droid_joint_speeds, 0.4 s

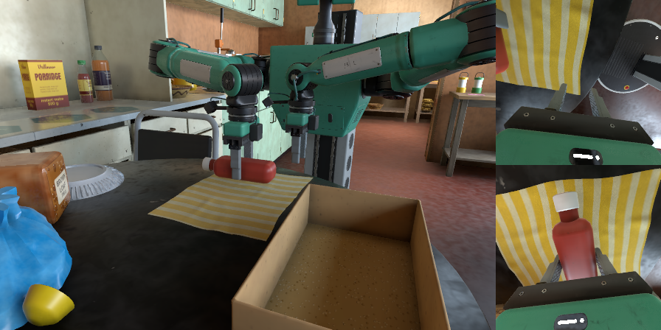R joints 98 17 -100 92 -82 83 -26, 581 2 58, 0 0 -100, -99 -17 0, 62. L joints 107 30 -105 128 97 -76 11, 409 75 61, 1 0 -100, -99 -11 -1, 46. Torso joints 450. Base. Camera 1193 391 303, -81 -50 -31, -52 85 0

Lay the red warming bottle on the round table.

[-0.10, -0.07, -0.06, -0.04, -0.09, -0.08, 0.14, 0.60, 0.00, 0.00, 0.00, 0.00, 0.00, 0.00, 0.00, 0.58, 0.000, 0.000, 0.000, 0.000]
